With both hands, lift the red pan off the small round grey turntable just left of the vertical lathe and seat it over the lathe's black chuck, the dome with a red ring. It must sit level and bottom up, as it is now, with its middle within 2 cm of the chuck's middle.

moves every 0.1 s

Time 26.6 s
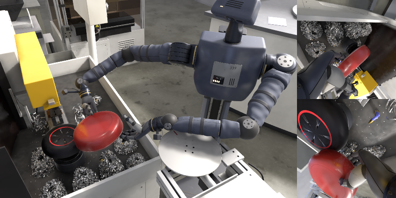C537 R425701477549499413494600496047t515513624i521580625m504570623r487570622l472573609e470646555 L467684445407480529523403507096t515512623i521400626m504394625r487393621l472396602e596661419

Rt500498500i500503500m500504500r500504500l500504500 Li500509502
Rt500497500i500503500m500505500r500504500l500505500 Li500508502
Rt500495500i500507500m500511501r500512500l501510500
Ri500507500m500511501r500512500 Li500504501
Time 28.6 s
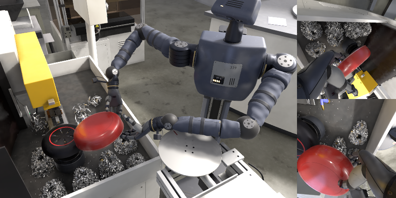C537 R449694478492523403518596521063t515508624i520588625m504585625r487586622l472588609e489620577 L468683445406480529523403508096t515512623i521400626m504394625r487393621l472396602e596660419

R520494487505516495500i501499500
R514494489503513497500i500498500e483457476 Li500505501
R508496492501508498500e484462474 Li500506502
R507499494501505498500e484467472
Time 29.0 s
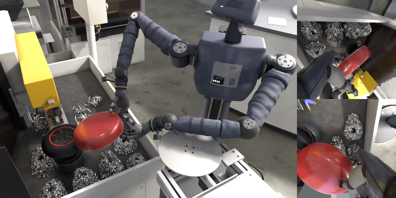C537 R454692473475528407526594522063t515508624i521586625m504585625r487586622l472588609e482601567 L468684445406480529523403508096t515512623i521401626m504394625r487393621l472396602e596661419

R506497495501505498500e485465467 Li500504500
R506496494500506498500e485462459 Li500502500
R507499493501506498500 Li500499499
R508500491502507498500 Li500502501
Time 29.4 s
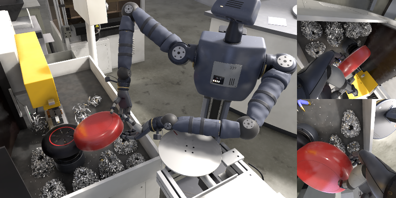C537 R457691470468530410531593520062t515508624i521586625m504585625r487586622l472588609e475586549 L468684445406480529523403508096t515512623i521401626m504394625r487393621l472396602e596661419

R508499489502509498500e489477450
R508499489502508498500e493486464 Li500504501
R506499492502507498500i500499500e497492476 Li500503500
R504499496e499496486 Li500501500
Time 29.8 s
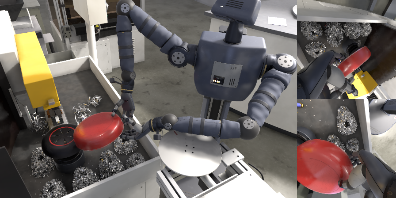C537 R459691466458534416537591519062t515508624i521586625m504585625r487586622l472588609e471578531 L468684445406480529523403508096t515512623i521401626m504394625r487393621l472396602e596661419

Li500502500
Li500502500
Li500503501
Rt500501500r500499500 Li500504501
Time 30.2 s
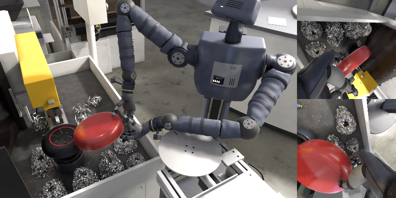C537 R460691466458534416537591519062t515508624i521586625m504585625r487586622l472588609e471578530 L468683445406480529523403508096t515512623i521398625m504394625r487393621l472396602e596661419

R500498500500501499500t500510500m500491500r500491500l500492500 Li500506502
R499497500501500498500t500503500i500498500m500499500r500494500l500494500
R499496499t501508500i500494500m500499500 Li500506501
R499496499502500499500t501514499i500491500m500499500e503498504
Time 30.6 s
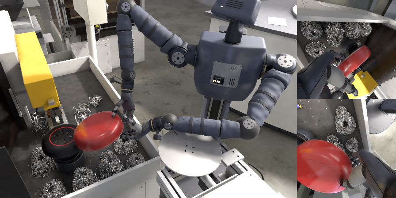C537 R459690465458536417539590519055t515514624i521584625m504582625r487579622l472582610e472577531 L468683445406480529523403508096t515512623i521401626m504394625r487393621l472396602e596661419

R498497499502500499500t501519497i500490499m500496499e502498503 L501501500i500505501
R497498500502500499500 L503503500500500498500i500504501
R495499500t502521496i500487499m500493499r500496500l500494500 L504504499499500497500
R491499500502500500500t503520496i500487499m500492499 L505504498499500496500i500504501
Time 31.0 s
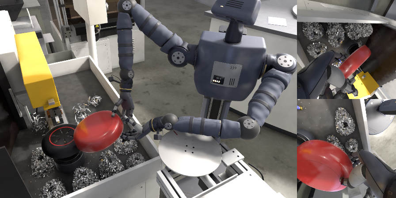C537 R458689465459538418540589522048t513518624i521580625m504580625r487580622l472580610e473576532 L468685445406482529521403508096t515512623i521403626m504394625r487393621l472396602e596660419

R487500500t504520496i500487499l500495500 L506501498499500497500i500504501
R484503500502500502500t505521496r501496499 L506497498
R480507501502500504500 L508492498i500494499
R476511501503500506500t507521496i499492499r501496500 L510486498500500499500i501490498
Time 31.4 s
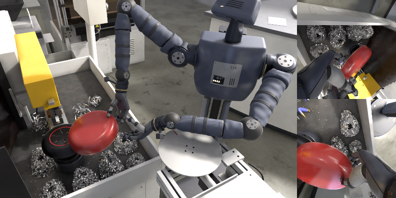C537 R452690465458539418537590524045t512518624i522576625m505579625r487578621l472576610e472577531 L471684444406485529518402509096t515512623i520406627m504394625r487393621l472396602e598660416

R475513500503500507500 L511482497500500498500i501491497
R474515501502500507500 L512479496499500498500i500495498
R474515502502501507500t508521496 L514477496499500498500i500497499
R476515502502501508500 L516477496499500497500e511483485
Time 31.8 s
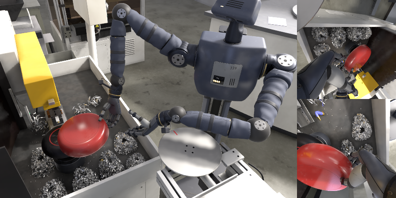C537 R439696466453535419524593527046t512518624i521577625m505579625r487578622l472576610e466582524 L477675442405488529515402510096t515512623i521398625m504394625r487393621l472396602e603656411

R478515502502501507500 L518477495499500497500
R478513502502501505500t509521496 L519475494499500497500
R479510502502502503500 L520474495500501497500
R482506502 L521474495499501497500e516476485
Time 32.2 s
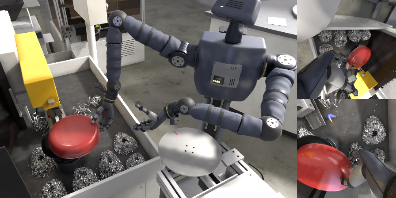C537 R429702466449531420514595528046t512518624i521577625m505579625r487578622l472576610e462589520 L486664440405493530510401511096t515512623i521395624m504394625r487393621l472396602e609647405

R485504502501501499500 L522475494499500497500e517466484
R486504502501501499500t511521495 L522476494499500497500e515467487
R487505502 L520477495499500497500e516477490
R488505502501501499500 L518478495e513482493
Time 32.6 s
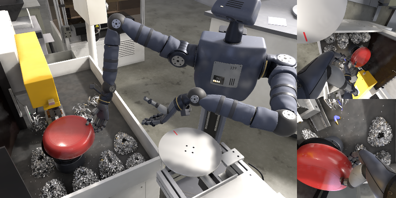C537 R422704467449531420513595528046t513518624i521577625m505579625r487578622l472576610e461593522 L495653437404498529505401513096t515512623i521395624m504394625r487393621l472396602e616635399

R490505502501501499500 L515482496500500499500
R491504501501501499500 L512485497500500499500
R493504501 L509487498
R497505501 L507491498
